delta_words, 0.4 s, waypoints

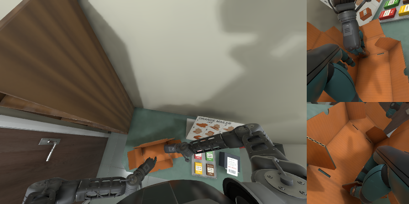R 124 949 -45, 2 98 18, -98 5 -17, 0, tips 16 38 123, 17 49 125, 7 45 63, -11 43 55. L -26 846 -148, -2 100 3, -76 1 -65, 72, tips 15 12 123, 15 -106 123, 6 -44 74, -10 -40 66. Base. Head -12 69. Camera 1809, 0 93 36, 100 0 0

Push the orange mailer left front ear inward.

R down 3 away 1 tipaway 0 open 1t502528487i505474485m500500500r500500500 L left 8 down 1 near 10 tipaway 1 cw 3 close 25t500483502i500520502m500500500r500500500
